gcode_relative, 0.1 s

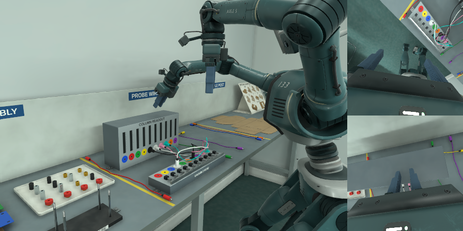R 626 -162 247, 50 -25 -83, -44 -90 0, 24. L 362 206 377, 0 0 -100, 0 -100 0, 110. Base. Camera 328 936 450, 19 -96 -22, -98 -20 1

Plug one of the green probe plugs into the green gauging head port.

T1 G91 G1 X6.0 Y-26.8 Z-2.5 A0.0 B0.0 C0.3 S23.6
